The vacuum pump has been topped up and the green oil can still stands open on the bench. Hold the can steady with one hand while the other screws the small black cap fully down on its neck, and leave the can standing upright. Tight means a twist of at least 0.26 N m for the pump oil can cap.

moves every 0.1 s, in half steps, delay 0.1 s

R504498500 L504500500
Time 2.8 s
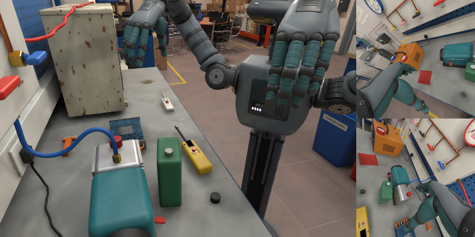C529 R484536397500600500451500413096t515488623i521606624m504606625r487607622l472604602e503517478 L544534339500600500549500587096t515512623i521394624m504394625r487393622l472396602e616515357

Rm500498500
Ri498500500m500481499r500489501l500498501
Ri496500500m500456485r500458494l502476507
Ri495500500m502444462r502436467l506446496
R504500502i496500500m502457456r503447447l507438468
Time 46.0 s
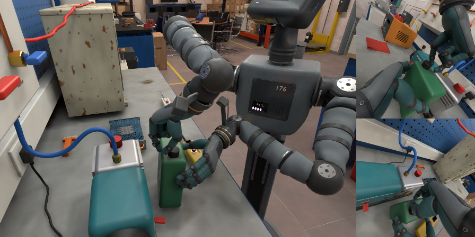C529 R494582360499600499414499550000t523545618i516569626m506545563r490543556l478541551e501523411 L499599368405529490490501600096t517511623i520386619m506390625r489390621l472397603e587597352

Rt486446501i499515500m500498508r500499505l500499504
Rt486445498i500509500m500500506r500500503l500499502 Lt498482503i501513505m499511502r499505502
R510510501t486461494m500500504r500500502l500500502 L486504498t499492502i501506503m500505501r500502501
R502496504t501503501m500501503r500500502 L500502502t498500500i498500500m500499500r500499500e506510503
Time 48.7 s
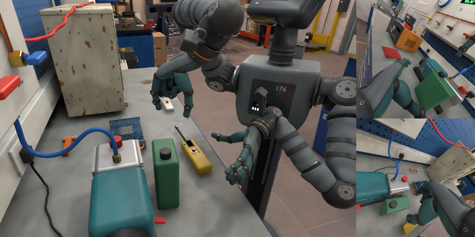C529 R497558367500600500413500549039t515510625i515584626m506544574r490541566l479539560e507512420 L525593370405531492492500600096t515536606i521371608m504370609r488370605l470376585e605613356

L502500502
hold
hold
hold
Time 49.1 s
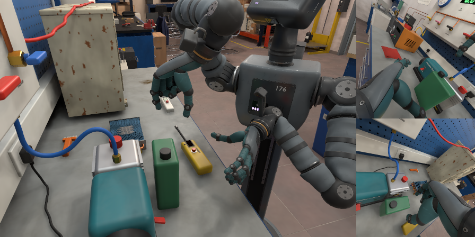C529 R497558367500600500413500549039t515510625i515584626m506544574r490541566l479539560e507512420 L525593370405531492492500600096t515536606i521371608m504370609r488370605l470376585e604613356

hold
hold
hold
hold
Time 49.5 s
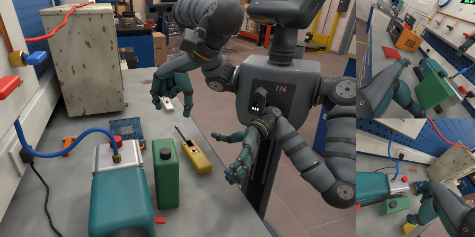C529 R497558367500600500413500549039t515510625i515584626m506544574r490541566l479539560e507512420 L525593370405531492492500600096t515536606i521371608m504370609r488370605l470376585e604613356

hold
hold
hold
hold
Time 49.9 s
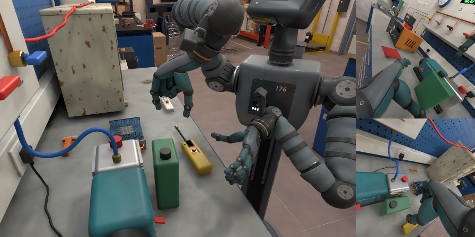C529 R497558367500600500413500549039t515510625i515584626m506544574r490541566l479539560e507512420 L525593370405531492492500600096t515536606i521371608m504370609r488370605l470376585e604613356

done
